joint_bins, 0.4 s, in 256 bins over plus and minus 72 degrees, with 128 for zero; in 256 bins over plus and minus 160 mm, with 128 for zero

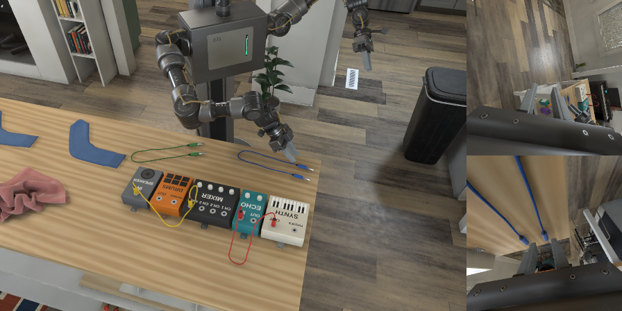R joints 77 10 -71 81 -65 -30 103, 654 46 53, 47 43 -77, -68 73 0, 28. L joints 16 117 -12 127 -32 2 -12, 485 468 251, 75 -19 -64, 30 -76 58, 28. Torso joints 648. Base. Camera 1459 -566 1058, -64 28 -71, 40 92 0

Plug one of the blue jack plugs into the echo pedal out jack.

126 125 126 121 135 128 121 66 128 128 128 128 128 128 128 66 128 128 128 128
